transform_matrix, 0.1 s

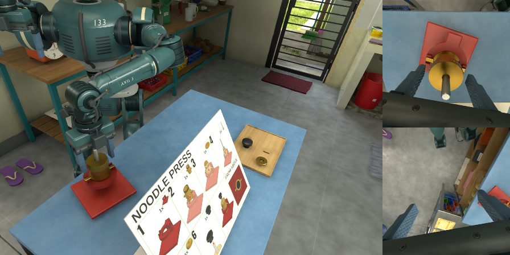R 326 -132 349, 0 0 -100, 0 100 0, 110. L 571 122 140, 1 0 -100, -70 72 0, 75. Base. Camera 1084 329 662, -79 8 -61, 5 100 7
right matrix: -1.000 0.001 0.000 0.326 0.001 1.000 0.002 -0.132 0.000 0.002 -1.000 0.349; gripper: 0.110
left matrix: -0.718 -0.696 0.006 0.571 -0.696 0.718 0.003 0.122 -0.007 -0.002 -1.000 0.140; gripper: 0.075
base: 0.000 0.000 0.000

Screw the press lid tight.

right matrix: -1.000 0.001 0.000 0.326 0.001 1.000 0.002 -0.133 0.000 0.002 -1.000 0.349
left matrix: -0.693 -0.721 0.005 0.571 -0.721 0.693 0.006 0.122 -0.007 0.000 -1.000 0.140
